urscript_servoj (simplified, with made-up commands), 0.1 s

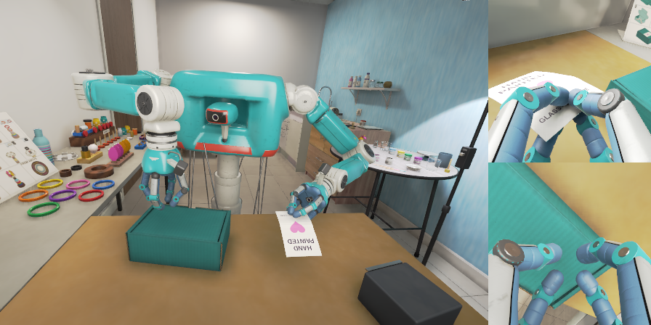R joints 85 25 -72 76 -95 88 -26, 505 -41 170, 3 0 -100, 6 -100 0, 22, tips 0 -18 121, 17 0 120, 0 18 120, -17 0 120. L joints -4 52 -20 123 -137 12 -30, 445 250 145, 80 -57 -17, -20 -52 83, 0, tips 0 6 122, 9 0 121, 0 -6 123, -7 0 123. Torso joints 435. Base. Camera 919 182 425, -94 -11 -32, -14 99 6
right: servoj([1.4881, 0.4329, -1.2559, 1.3220, -1.6636, 1.5435, -0.4567])
right: rq_move(210)
right: set_thumb([0.000, -0.018, 0.121])
right: set_index([0.017, 0.000, 0.120])
right: set_middle([0.000, 0.018, 0.120])
right: set_ring([-0.017, 0.000, 0.120])
left: servoj([-0.0720, 0.9146, -0.3440, 2.1465, -2.3993, 0.2016, -0.5197])
left: rq_move(255)
left: set_thumb([0.000, 0.006, 0.122])
left: set_index([0.009, 0.000, 0.121])
left: set_middle([0.000, -0.006, 0.123])
left: set_ring([-0.007, 0.000, 0.123])
set_torso([0.435])
set_base([0.000, 0.000, 0.0000])

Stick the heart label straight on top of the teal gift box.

right: servoj([1.4911, 0.4342, -1.2591, 1.3284, -1.6703, 1.5435, -0.4514])
right: rq_move(205)
right: set_thumb([0.000, -0.019, 0.122])
right: set_index([0.017, 0.000, 0.121])
right: set_middle([0.000, 0.017, 0.121])
right: set_ring([-0.017, 0.000, 0.121])
left: servoj([-0.0337, 0.7596, -0.3833, 2.2028, -2.5074, 0.3575, -0.5136])
left: rq_move(254)
left: set_thumb([-0.001, -0.001, 0.118])
left: set_index([0.006, 0.002, 0.119])
left: set_middle([0.000, 0.005, 0.116])
left: set_ring([0.005, 0.001, 0.115])
set_base([0.000, 0.000, -0.0004])
